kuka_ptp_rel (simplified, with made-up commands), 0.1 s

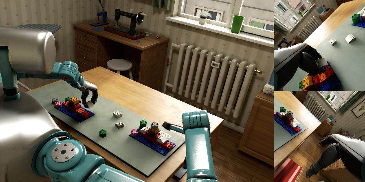R joints 116 87 -92 119 -103 69 -146, 480 -403 163, 0 0 -100, 100 0 0, 96, tips 15 -12 123, 21 106 124, 4 106 125. L joints 86 45 -74 115 49 -85 68, 548 173 88, 0 -1 -100, -100 -1 0, 26, tips 15 -27 124, 21 -67 125, 4 -68 125. Torso joints 234. Camera -209 -617 750, 73 50 -47, 61 -79 9

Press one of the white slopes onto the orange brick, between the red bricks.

R: PTP_REL {A1 -0.02, A2 -0.01, A3 -0.01, A4 -0.05, A5 0.01, A6 -0.03, A7 -0.03}
L: PTP_REL {A1 -0.89, A2 1.82, A3 0.09, A4 0.95, A5 -0.25, A6 1.00, A7 -0.39}
L: GRIP(10.9)
